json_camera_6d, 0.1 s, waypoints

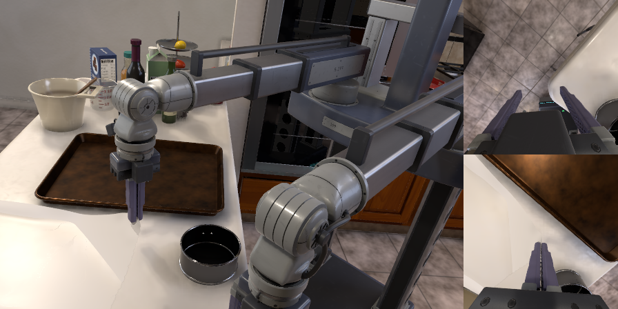R -190 118 759, -12 88 46, 80 -19 57, 2. L 34 276 520, -12 88 47, -73 -40 56, 80. Camera 531, 12 -88 -47
{"right": {"position": [-0.190, 0.118, 0.759], "rotation": [-0.585, -0.439, 0.682, 0.803, -0.191, 0.565], "gripper": 0.002}, "left": {"position": [0.034, 0.276, 0.520], "rotation": [-0.676, 0.272, -0.685, -0.727, -0.400, 0.558], "gripper": 0.080}}

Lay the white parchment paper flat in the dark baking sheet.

{"right": {"position": [-0.188, 0.109, 0.754], "rotation": [-0.582, -0.449, 0.678, 0.804, -0.189, 0.564], "gripper": 0.000}, "left": {"position": [0.036, 0.268, 0.516], "rotation": [-0.676, 0.271, -0.686, -0.727, -0.400, 0.558], "gripper": 0.080}}
